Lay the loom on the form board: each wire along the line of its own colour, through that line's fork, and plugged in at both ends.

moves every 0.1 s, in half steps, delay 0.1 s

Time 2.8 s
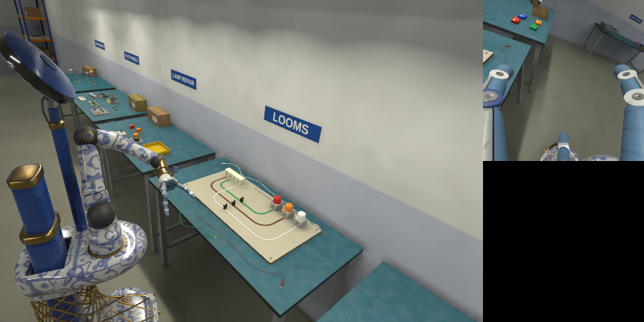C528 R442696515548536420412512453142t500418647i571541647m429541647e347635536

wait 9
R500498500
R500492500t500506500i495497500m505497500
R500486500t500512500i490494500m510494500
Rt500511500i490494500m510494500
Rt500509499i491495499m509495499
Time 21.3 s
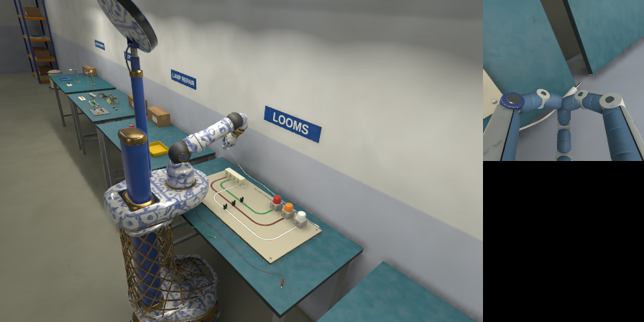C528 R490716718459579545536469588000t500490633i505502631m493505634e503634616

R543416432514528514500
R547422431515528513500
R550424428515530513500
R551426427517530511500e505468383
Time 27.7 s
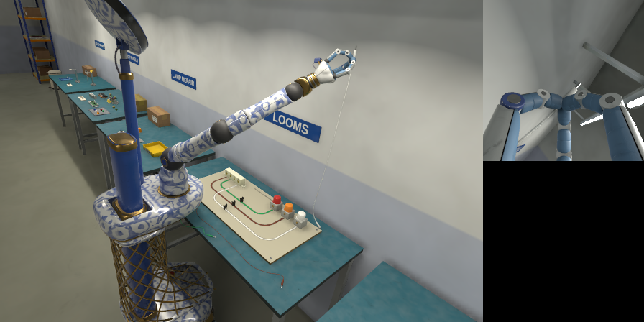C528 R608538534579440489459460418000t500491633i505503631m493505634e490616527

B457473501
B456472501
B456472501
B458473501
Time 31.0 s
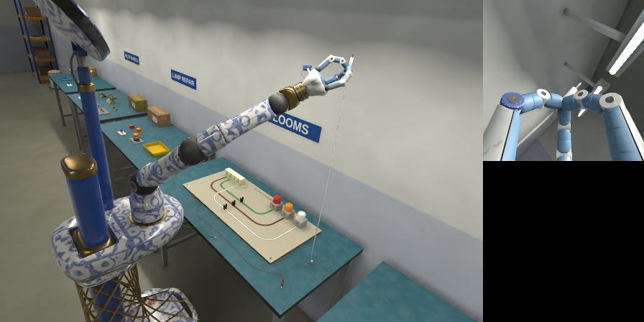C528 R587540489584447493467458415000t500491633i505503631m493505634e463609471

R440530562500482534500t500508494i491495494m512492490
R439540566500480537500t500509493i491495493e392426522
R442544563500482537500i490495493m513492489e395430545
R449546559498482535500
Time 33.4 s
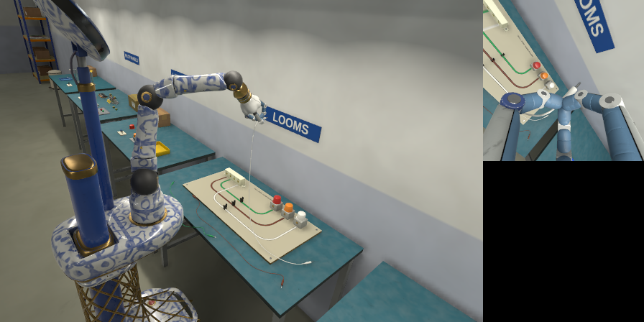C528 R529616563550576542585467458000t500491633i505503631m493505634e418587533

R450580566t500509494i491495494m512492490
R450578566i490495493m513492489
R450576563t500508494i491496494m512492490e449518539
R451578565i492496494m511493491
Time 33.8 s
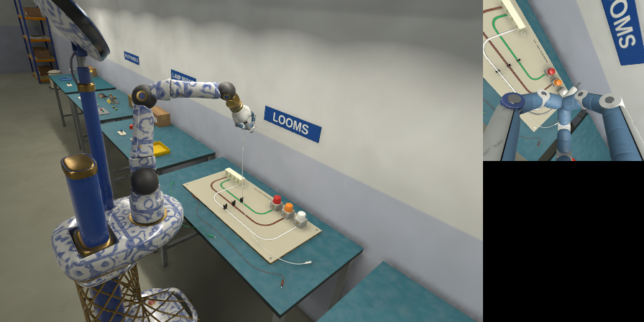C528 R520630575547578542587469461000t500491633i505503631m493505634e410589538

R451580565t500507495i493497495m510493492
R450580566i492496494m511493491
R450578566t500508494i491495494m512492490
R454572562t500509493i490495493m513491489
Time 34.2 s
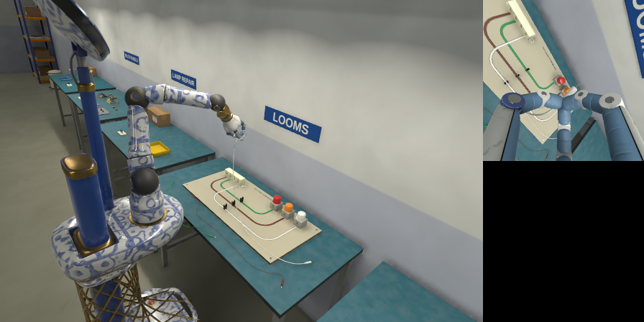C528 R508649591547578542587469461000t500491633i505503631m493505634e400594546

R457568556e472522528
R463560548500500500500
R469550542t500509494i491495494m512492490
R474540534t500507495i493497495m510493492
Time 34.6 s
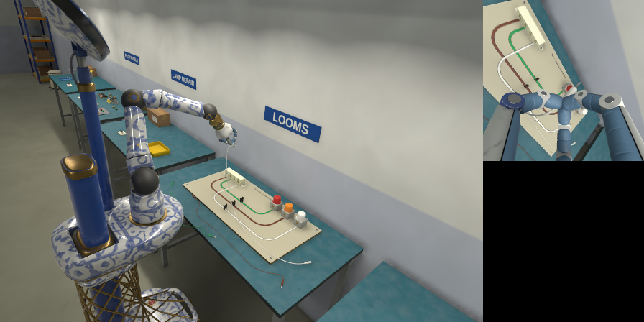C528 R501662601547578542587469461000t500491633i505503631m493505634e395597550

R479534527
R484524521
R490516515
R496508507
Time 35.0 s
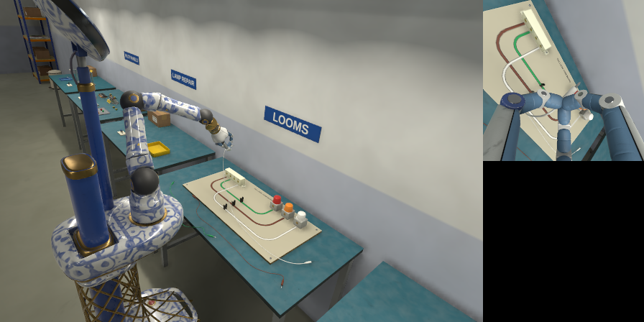C528 R496669608547578542587469461000t500491633i505503632m493505634e393600553

hold
hold
hold
hold
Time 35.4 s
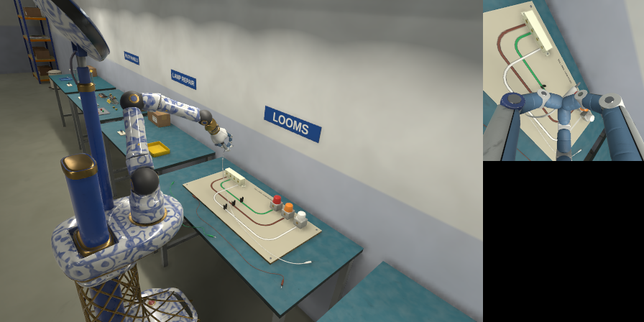C528 R495670608547578542587469461000t500491633i505503632m493505634e393600553

hold
hold
hold
hold
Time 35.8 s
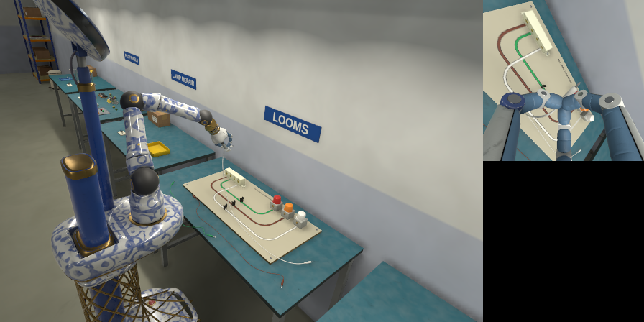C528 R495670608547578542587469461000t500491633i505503632m493505634e393600553

hold
hold
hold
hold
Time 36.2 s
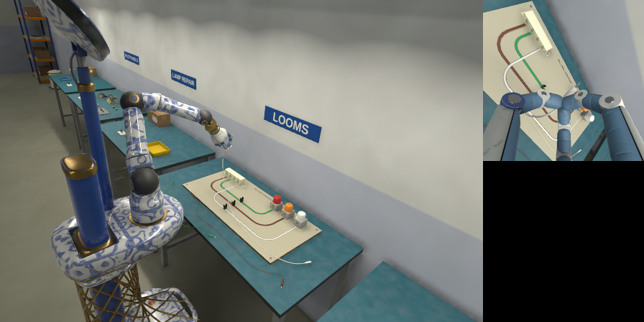C528 R495670608547578542587469461000t500491633i505503632m493505634e393600553

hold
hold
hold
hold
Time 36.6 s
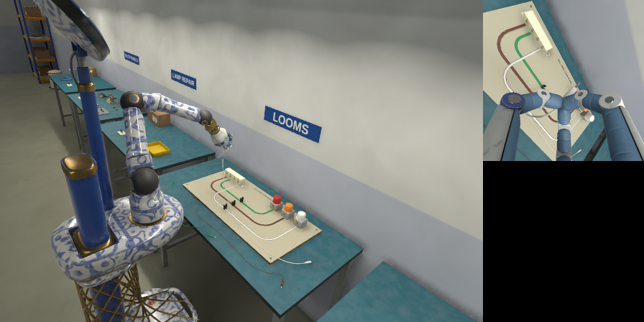C528 R495670608547578542587469461000t500491633i505503632m493505634e393600553

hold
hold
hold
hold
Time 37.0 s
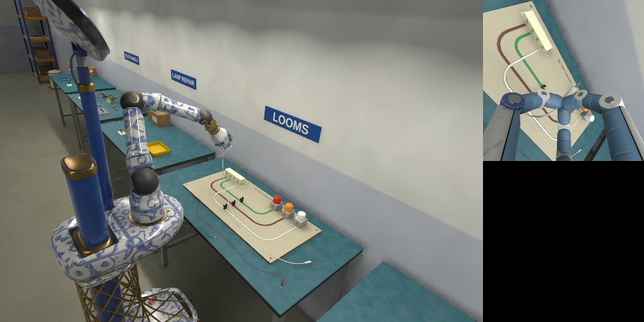C528 R495670608547578542587469461000t500491633i505503632m493505634e393600553

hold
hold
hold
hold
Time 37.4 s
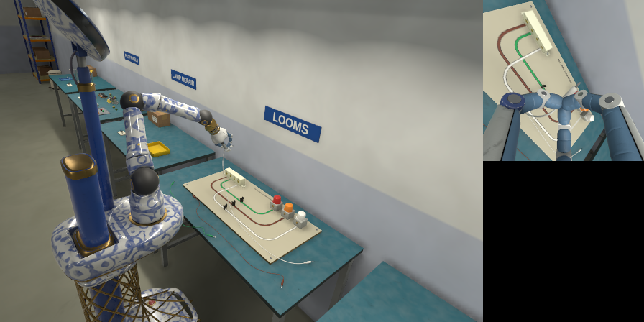C528 R495670608547578542587469461000t500491633i505503632m493505634e393600553

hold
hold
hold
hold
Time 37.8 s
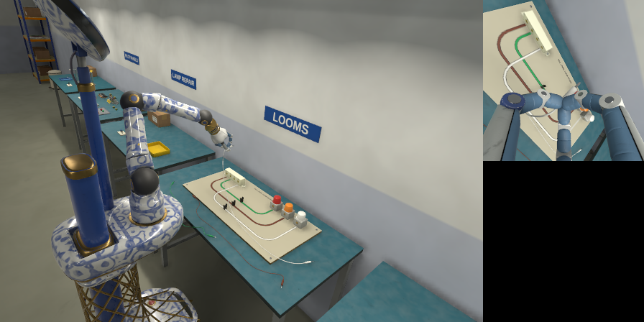C528 R495670608547578542587469461000t500491633i505503632m493505634e393600553

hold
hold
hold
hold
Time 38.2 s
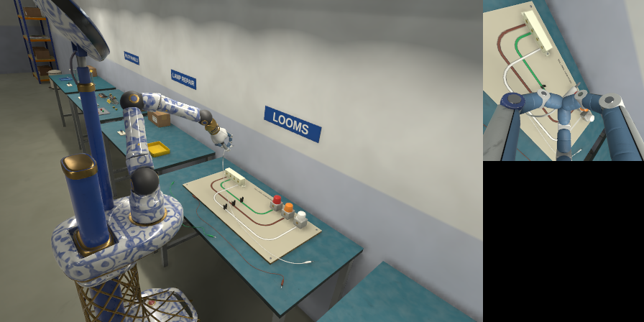C528 R495670608547578542587469461000t500491633i505503632m493505634e393600553

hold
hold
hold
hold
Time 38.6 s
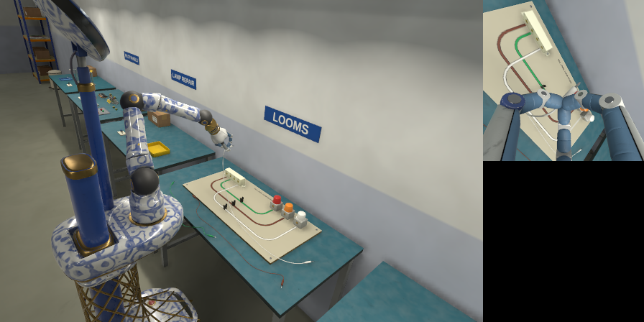C528 R495670608547578542587469461000t500491633i505503632m493505634e393600553

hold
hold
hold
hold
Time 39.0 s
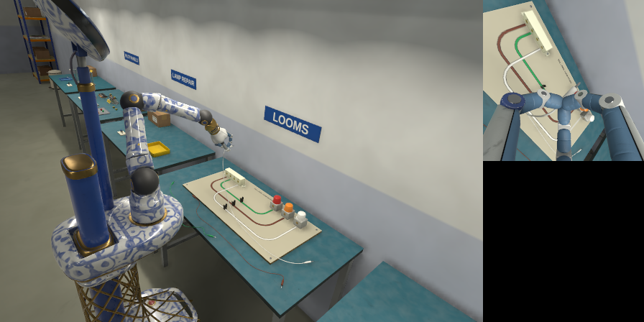C528 R495670608547578542587469461000t500491633i505503632m493505634e393600553

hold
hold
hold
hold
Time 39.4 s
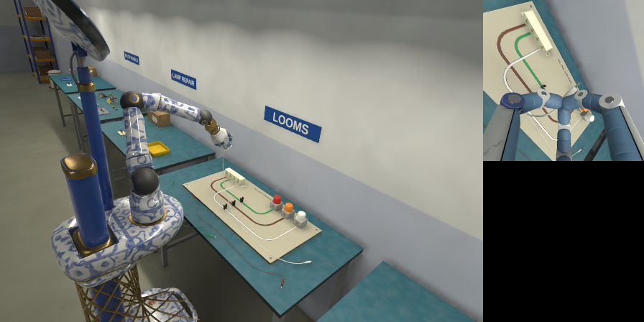C528 R495670608547578542587469461000t500491633i505503632m493505634e393600553

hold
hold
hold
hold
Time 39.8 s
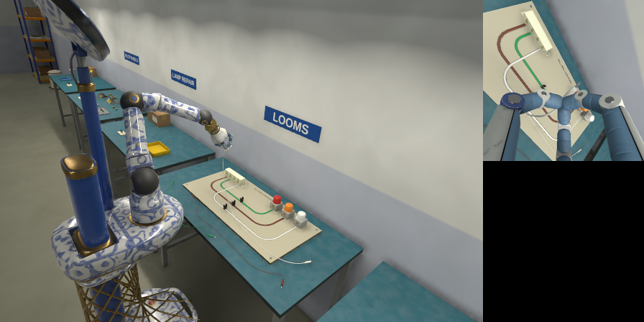C528 R495670608547578542587469461000t500491633i505503632m493505634e393600553

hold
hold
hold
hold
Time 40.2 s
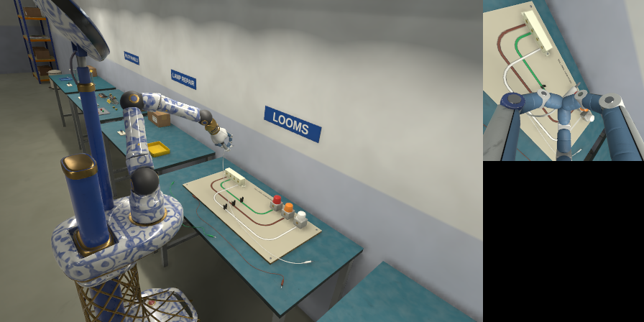C528 R495670608547578542587469461000t500491633i505503632m493505634e393600553

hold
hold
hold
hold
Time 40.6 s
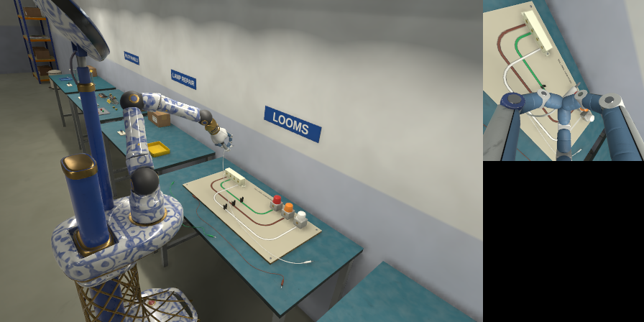C528 R495670608547578542587469461000t500491633i505503632m493505634e393600553

R493512513
R484526527
R483532534
R484530532
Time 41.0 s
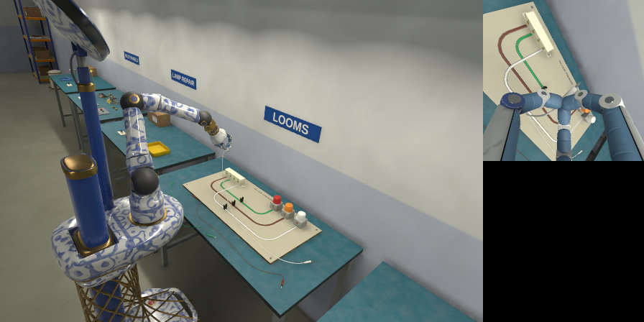C528 R493674612547578542587469461000t500491633i505503632m493505634e392602556

R483530531
R481532532500500500500
R481532532
R484528530
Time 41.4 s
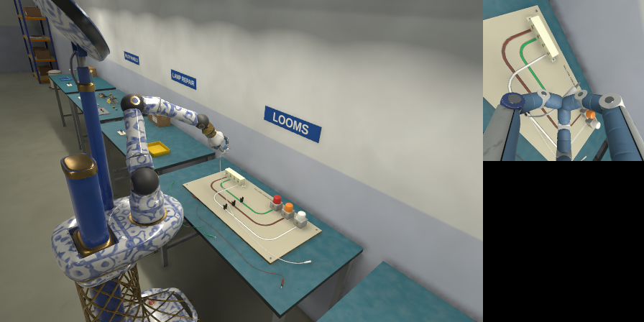C528 R490680619547578542587469461000t500491633i505503632m493505634e391606560

R490518518
hold
hold
hold
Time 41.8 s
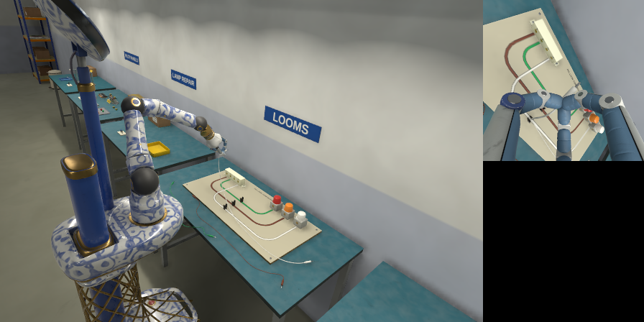C528 R488684622547578542587469461000t500491633i505503632m493505634e390607562

hold
hold
hold
hold
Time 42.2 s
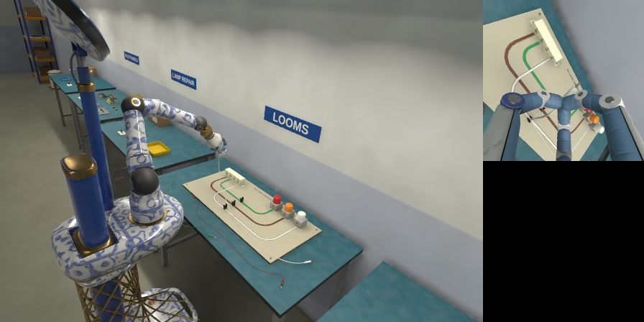C528 R488684622547578542587469461000t500491633i505503632m493505634e390607562

hold
hold
hold
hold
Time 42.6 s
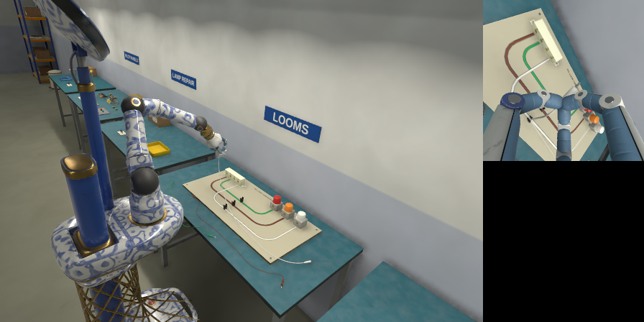C528 R488684622547578542587469461000t500491633i505503632m493505634e390607562

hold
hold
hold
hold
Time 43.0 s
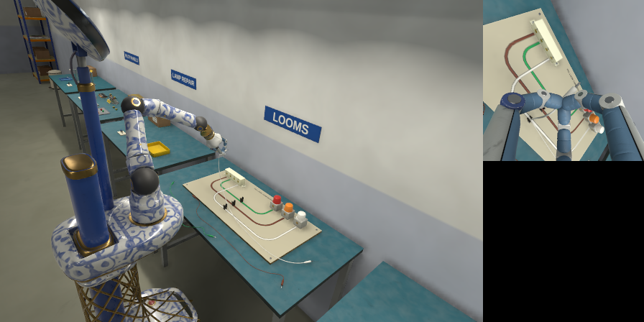C528 R488684622547578542587469461000t500491633i505503632m493505634e390607562

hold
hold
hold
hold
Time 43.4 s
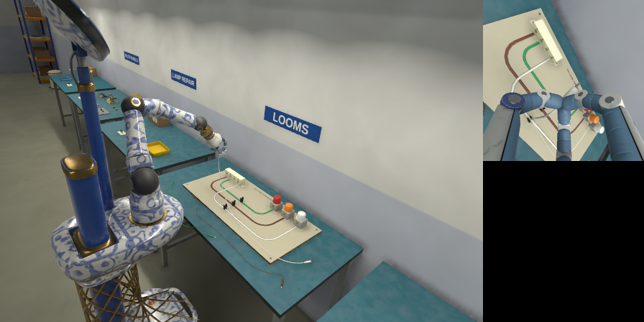C528 R488684622547578542587469461000t500491633i505503632m493505634e390607562

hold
R491508511
R483516523
R476524530
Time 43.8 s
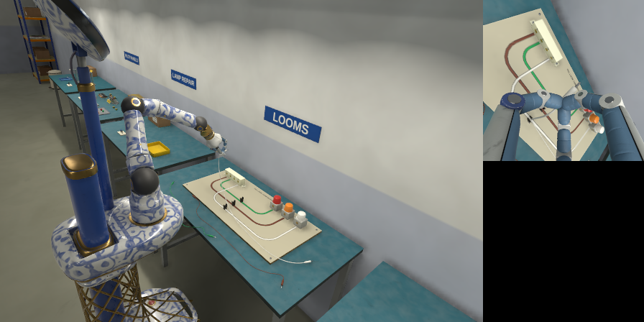C528 R487685623547578542587469461000t500491633i505503632m493505634e389609563

R471528534
R470530535
R470534538
R469546545
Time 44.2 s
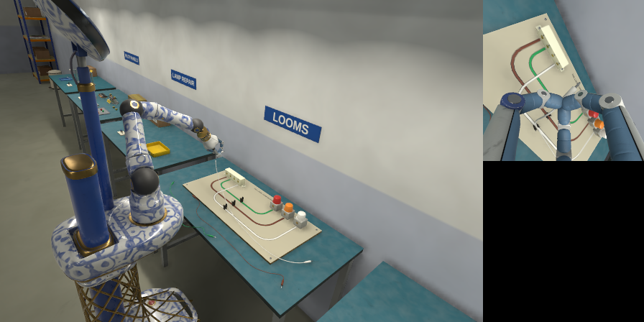C528 R481691630547578542587469461000t500491633i505503632m493505634e386614566

R469562551
R477582551
R493596541t500508494i492496494m511493491
R517604526t500509494i491495494m512492490
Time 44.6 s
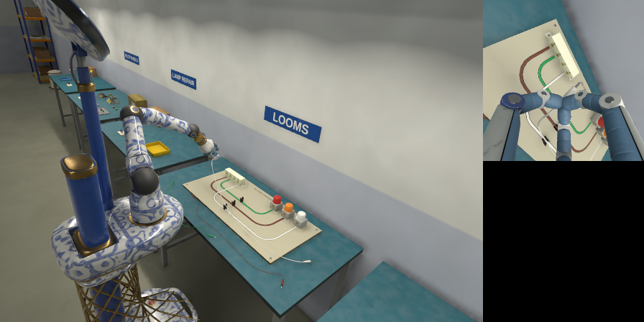C528 R476705640547578541587469461000t500491633i505503632m493505634e385625574

R531606512t500509493i490495492m513491489e542554546
R544604499
R551600492
R561596488
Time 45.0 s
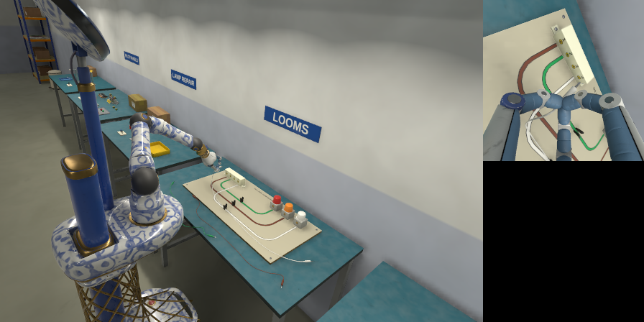C528 R481725643547578541587469461000t500491633i505502632m493505634e392634581

R564590488
R561574499
R556558512
R544540519
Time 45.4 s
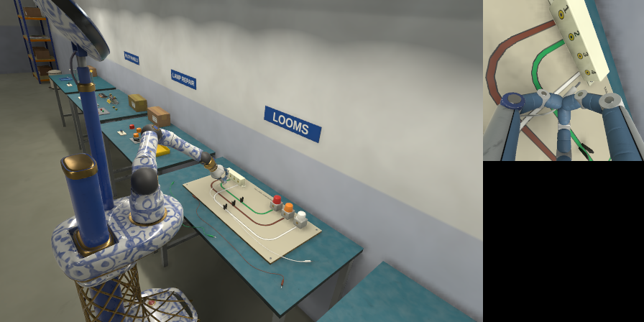C528 R493744641547578541587469461000t500491633i505502632m493505634e401651589

R530524519
R514508511501500499500
R506502503t500507495i493497495m510493492
hold
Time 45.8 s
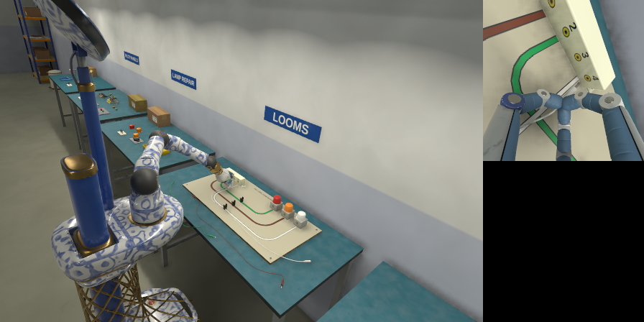C528 R500750645547578542587469461000t500491633i505502632m493505634e408657591

hold
hold
hold
hold
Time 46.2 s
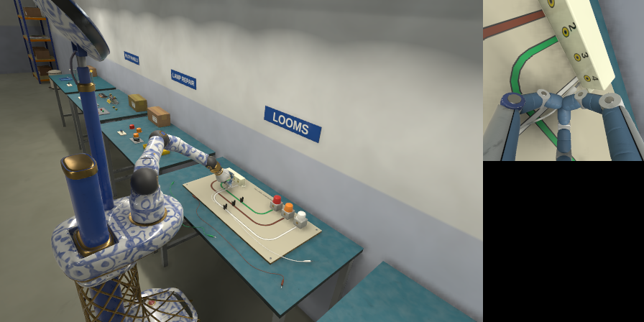C528 R500750645547578542587469461000t500491634i505502632m493505634e407657591

hold
hold
hold
hold
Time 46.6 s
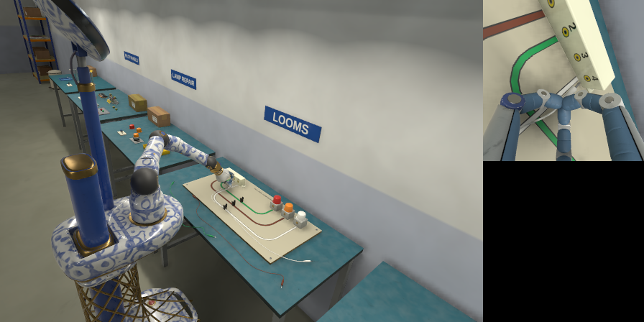C528 R500750645547578542587469461000t500491634i505502632m493505634e407657591

hold
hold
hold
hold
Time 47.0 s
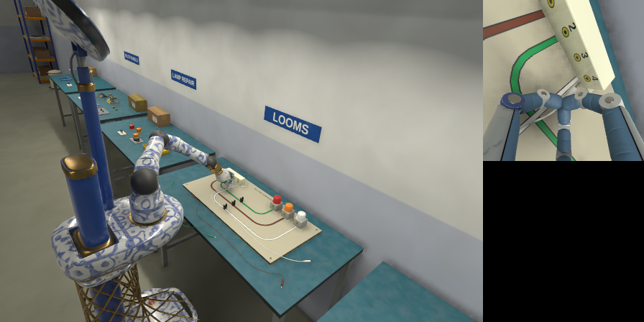C528 R500750645547578542587469461000t500491634i505502632m493505634e407657591

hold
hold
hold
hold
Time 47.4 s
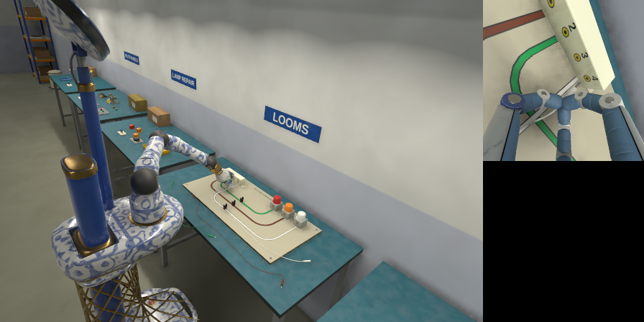C528 R500750645547578542587469461000t500491634i505502632m493505634e407657591

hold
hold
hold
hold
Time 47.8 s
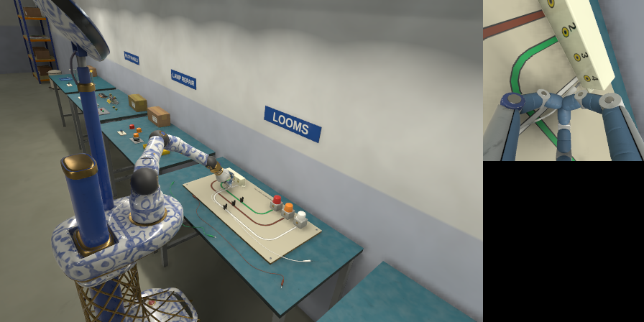C528 R500750645547578542587469461000t500491634i505502632m493505634e407657591

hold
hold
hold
R508500503499514499500
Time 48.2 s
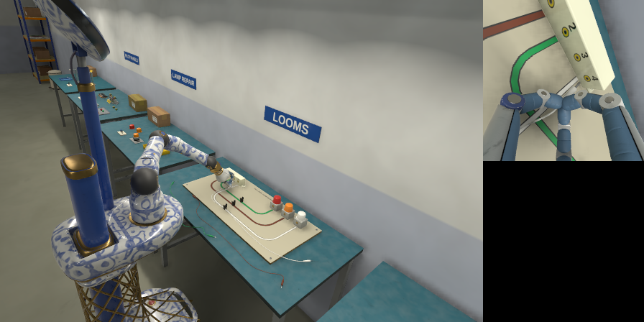C528 R500750645547578542587469461000t500491634i505502632m493505634e407657591

R517498509499524499500
R518496513501518499500i492496495e530482499
R513496510501508499500i493497495
R507500504
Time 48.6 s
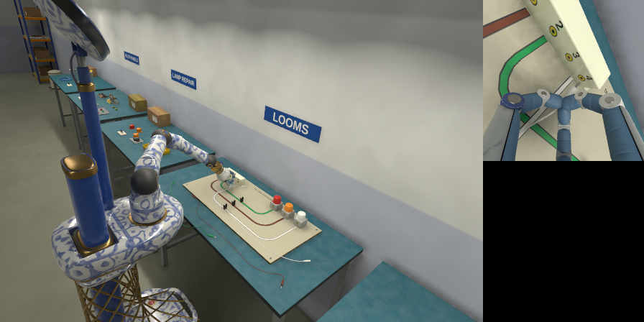C528 R503750646552577536581468451000t500491634i505502632m493505634e412655591

R507504501
R508506500
R507506501
R504504501
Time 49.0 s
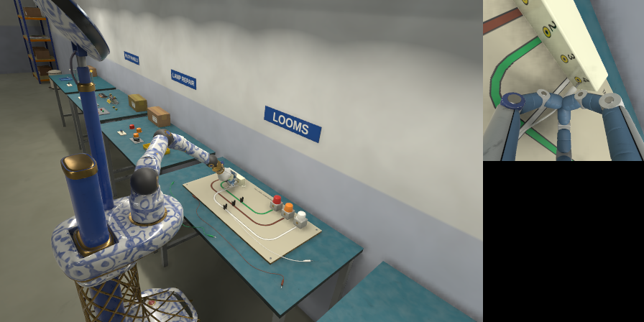C528 R505750647552577536581468451000t500491634i505502632m493505634e414656591

R506504500
R508502503
R510498507t500508494i492496494m511493490
R510496510t500509494i491496494m512492490
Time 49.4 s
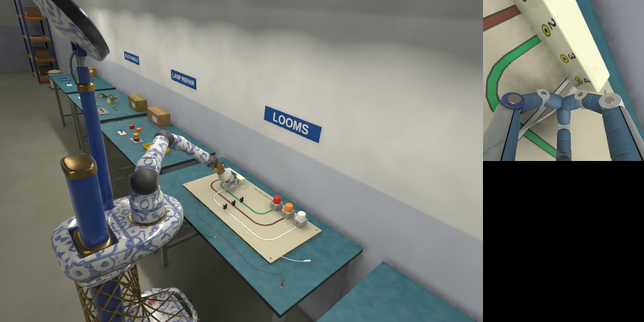C528 R505751647552578536581468451000t500490634i505502631m492505634e414657591

R513496513t500510493i490495493m514492489
R515496513
R521496513i491496493
R523498511
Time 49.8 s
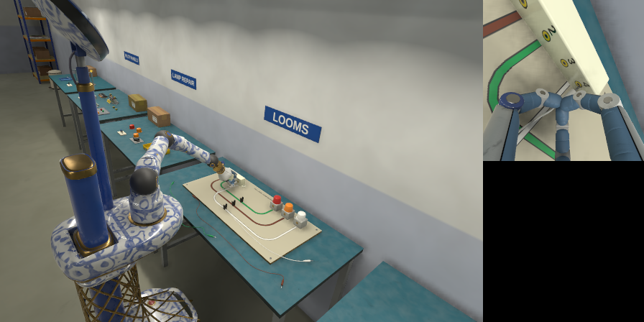C528 R505750649552578536581468451001t500489634i503501630m490503634e414658591

R525500511
R525500511
R518498510
R510498504
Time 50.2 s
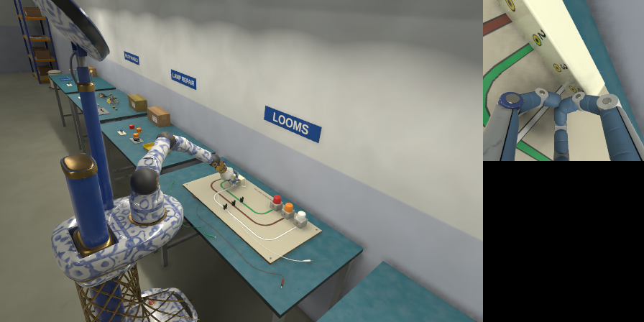C528 R509751650552578535581468451001t500488635i501501629m488502635e417660591

hold
hold
R500500503
hold
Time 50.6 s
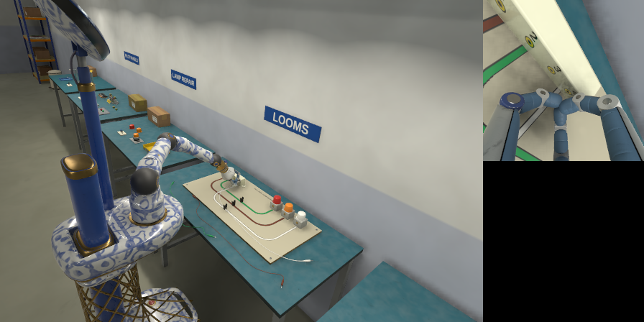C528 R510750651552577536581468451001t500489635i501502629m488502635e417660591

hold
hold
hold
hold
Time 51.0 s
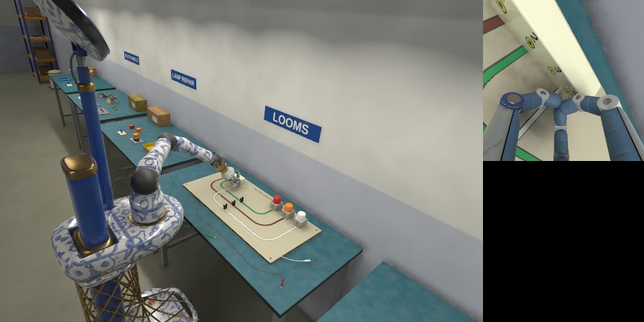C528 R509750651553577536581468451001t500489635i501502629m488502635e417660591

hold
hold
hold
hold
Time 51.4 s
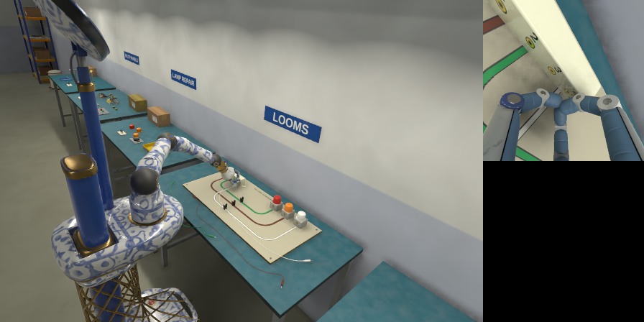C528 R509750651553577536581468451001t500489635i501502629m488502635e417660591

hold
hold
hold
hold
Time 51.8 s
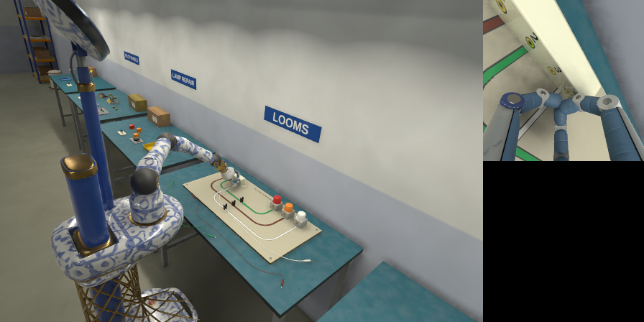C528 R509750651553577536581468451001t500489635i501502629m488502635e417660591

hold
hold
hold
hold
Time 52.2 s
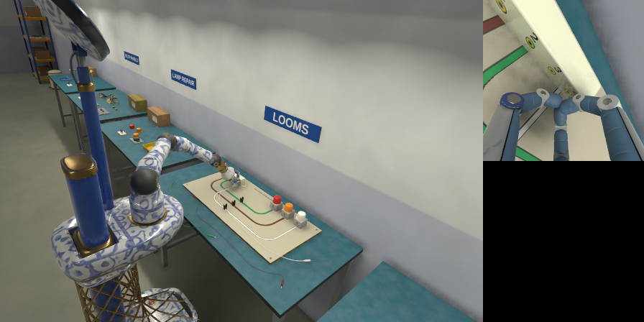C528 R509750651553577536581468451001t500489635i501502629m488502635e417660591

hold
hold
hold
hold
